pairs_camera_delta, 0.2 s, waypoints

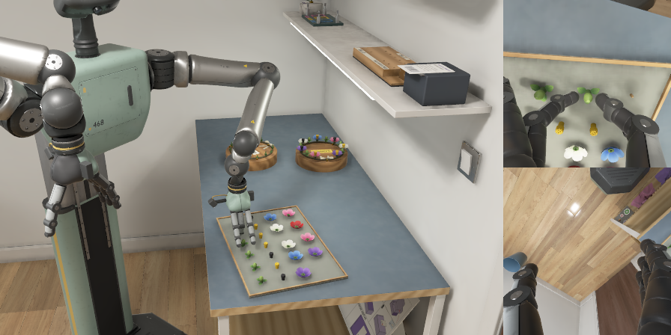R -357 96 1047, 0 89 45, 60 -36 71, 126, tips 0 -75 145, 23 74 147, 0 74 147, -23 74 147. L -44 200 1643, 1 89 45, -27 -43 86, 21, tips 0 20 145, 23 -98 133, 0 -18 147, -23 -101 131. Base. Camera 944, -1 -89 -45

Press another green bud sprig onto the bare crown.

R: position x=+0 y=+0 z=+0 | L: position x=+0 y=+2 z=+2 rotation rx=-0.1 ry=-0.3 rz=-0.3 grip=-6 thumb thumb_x=+0 thumb_y=-4 thumb_z=+0 index index_x=+0 index_y=-5 index_z=-5 middle middle_x=+0 middle_y=+5 middle_z=+0 ring ring_x=+0 ring_y=-2 ring_z=-2 | base forward=+1 left=+1 turn_left=+0.0
